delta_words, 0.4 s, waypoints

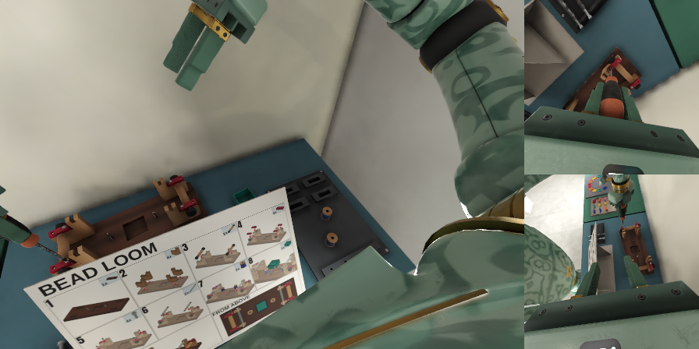R -106 145 297, -61 70 -36, -51 0 86, 44. L -446 382 184, 0 100 0, -89 0 45, 29. Base. Head -31 50. Camera 613, 0 77 64, 100 0 0

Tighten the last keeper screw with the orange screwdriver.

R left 1 away 1 L left 1 up 5 near 1 ccw 30 close 10 B500500500 E500500
